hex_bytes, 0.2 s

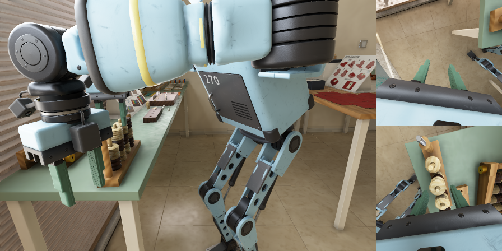R -235 181 606, 0 100 0, -100 0 2, 54. L -181 198 295, -1 100 0, 49 1 87, 46. Base. Camera 1109, -1 32 95, 100 5 0

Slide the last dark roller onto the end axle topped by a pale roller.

60A92270D7ED868AE783580080080080080080095A800800800
